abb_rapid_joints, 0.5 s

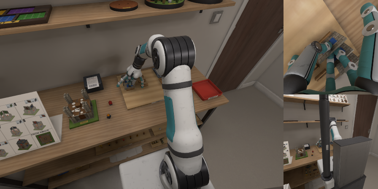R joints 4 34 91 25 55 -18, 664 45 77, 7 35 -93, 100 -3 7, 2, tips 0 -8 147, 89 -29 145, 5 6 148, -7 7 147, -89 -29 145. Torso joints 624. Base. Head -18 49. Camera 17 163 717, 62 -20 -76, -30 -95 0
MoveAbsJ [4.3,34.1,90.6,25.5,55.1,-18.0], vmax, fine, tool0;
g_MoveTo 1.6;
Set_thumb [0.0,-8.2,146.9];
Set_index [89.1,-29.2,144.9];
Set_middle [5.5,6.4,148.5];
Set_ring [-6.6,7.3,147.1];
Set_little [-89.5,-28.8,144.6];
Set_torso [623.8];
Set_base [0.0,0.0,0.0];
Set_head [-17.7,49.4];

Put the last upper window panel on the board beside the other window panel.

MoveAbsJ [4.2,34.7,91.0,25.8,54.1,-18.5], vmax, fine, tool0;
g_MoveTo 0.0;
Set_thumb [0.0,3.0,140.6];
Set_index [89.5,-29.3,145.0];
Set_middle [-4.4,-7.4,138.5];
Set_ring [0.6,-1.5,140.2];
Set_little [-89.6,-28.7,144.5];
Set_base [-0.2,-0.2,0.0];
Set_head [-17.5,49.3];
